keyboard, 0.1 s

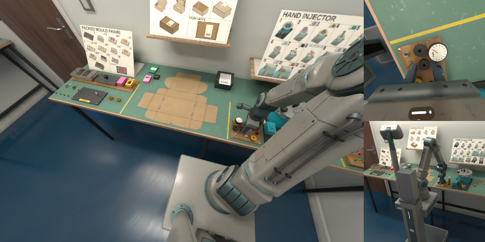R 355 603 331, 0 100 0, 42 0 91, 38. Base. Camera 634, 0 85 53, 100 0 0

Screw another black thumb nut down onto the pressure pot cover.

> f2
